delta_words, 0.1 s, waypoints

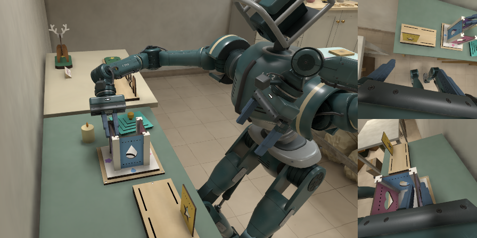R -181 547 826, 25 64 -72, -94 0 -33, 18. L 197 401 630, -44 90 -1, -21 -9 97, 110. Base. Camera 671, 3 50 86, 100 -6 0

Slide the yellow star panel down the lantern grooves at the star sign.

R up 2 tipaway 1 L right 0 B499500500
